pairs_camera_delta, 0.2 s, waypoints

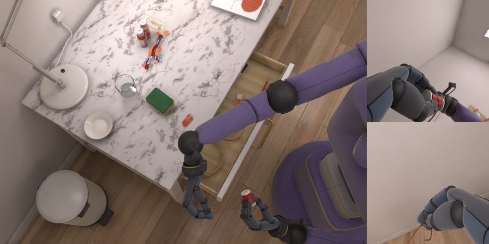R 70 254 955, 69 72 10, -73 68 8, 0, tips 17 41 105, 26 40 106, 7 40 106. L 187 225 969, -48 -87 -6, 74 -44 51, 8, tips 19 -27 105, 26 -50 107, 7 -50 107. Camera 1976, -7 -34 -94

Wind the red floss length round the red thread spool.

R: position x=+4 y=-4 z=+46 rotation rx=-5.1 ry=+3.4 rz=+0.8 thumb thumb_x=+6 thumb_y=+37 thumb_z=-25 index index_x=+0 index_y=-25 index_z=-20 middle middle_x=+0 middle_y=-15 middle_z=-9 | L: position x=+0 y=+0 z=+0 rotation rx=-0.1 ry=+0.0 rz=+0.0 grip=-8 thumb thumb_x=-1 thumb_y=-14 thumb_z=-4 index index_x=+0 index_y=+10 index_z=-5 middle middle_x=+0 middle_y=+6 middle_z=-3
